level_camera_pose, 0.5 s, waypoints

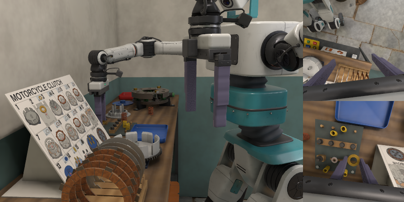R -217 313 1156, -1 100 0, -11 0 -99, 43. L 111 151 604, 0 100 0, 28 0 -96, 128. Base. Camera 1196, 0 20 98, 100 2 0
R446578539499600500489500401043 L528538401500600500528500404128 B500500500

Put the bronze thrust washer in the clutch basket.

R472568502500600500489500401033
